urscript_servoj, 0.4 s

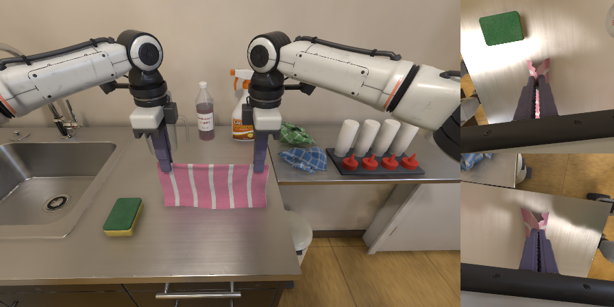R joints 99 12 -91 63 97 -95 -40, 559 -70 1036, 0 0 -100, -100 -1 0, 2. L joints 98 25 -89 70 95 -97 -45, 559 158 1039, 0 0 -100, 100 0 0, 7. Torso joints 395. Base. Head 0 37. Camera 157 0 1378, 80 0 -60, 0 -100 0
servoj([1.7248, 0.2122, -1.5824, 1.0929, 1.6902, -1.6609, -0.6910]) # right
rq_move(250) # right
servoj([1.7134, 0.4421, -1.5544, 1.2280, 1.6661, -1.6868, -0.7823]) # left
rq_move(241) # left
set_torso([0.395])
set_base([0.000, 0.000, 0.0000])
set_head([0.0008, 0.6484])

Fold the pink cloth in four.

servoj([1.7574, 0.1849, -1.5588, 1.0260, 1.7023, -1.7083, -0.7225]) # right
servoj([1.7451, 0.4183, -1.5345, 1.1764, 1.6772, -1.7315, -0.8061]) # left
rq_move(242) # left
set_base([0.000, 0.000, -0.0001])
